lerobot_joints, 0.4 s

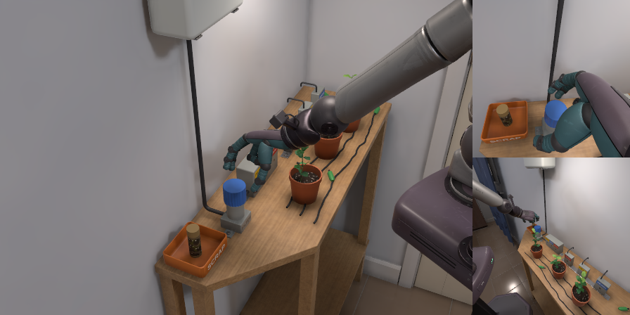R joints -98 21 -49 124 5 -6 59, 363 390 178, 3 52 -85, 100 6 7, 72, tips 15 3 124, 24 91 125, 6 91 126, -10 40 66, -21 39 59. Torso joints 688. Camera -359 847 851, 69 -42 -59, -55 -84 -4
{"j1.pos": -98.1, "j2.pos": 21.2, "j3.pos": -49.4, "j4.pos": 124.0, "j5.pos": 5.4, "j6.pos": -6.5, "j7.pos": 58.6, "grip.pos": 75, "thumb_x.pos": 14.9, "thumb_y.pos": 3.4, "thumb_z.pos": 124.0, "index_x.pos": 23.8, "index_y.pos": 90.6, "index_z.pos": 125.0, "middle_x.pos": 5.9, "middle_y.pos": 90.7, "middle_z.pos": 125.6, "ring_x.pos": -9.7, "ring_y.pos": 40.1, "ring_z.pos": 65.9, "little_x.pos": -21.0, "little_y.pos": 39.1, "little_z.pos": 58.9, "t1.pos": 688.5}

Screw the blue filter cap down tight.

{"j1.pos": -104.5, "j2.pos": 12.8, "j3.pos": -52.0, "j4.pos": 130.7, "j5.pos": 18.9, "j6.pos": -14.0, "j7.pos": 56.8, "grip.pos": 75, "thumb_x.pos": 14.8, "thumb_y.pos": 2.8, "thumb_z.pos": 124.4, "index_x.pos": 23.8, "index_y.pos": 90.7, "index_z.pos": 124.9, "middle_x.pos": 5.9, "middle_y.pos": 91.5, "middle_z.pos": 125.1, "ring_x.pos": -9.8, "ring_y.pos": 40.1, "ring_z.pos": 65.9, "little_x.pos": -20.9, "little_y.pos": 39.1, "little_z.pos": 59.3, "t1.pos": 688.0}
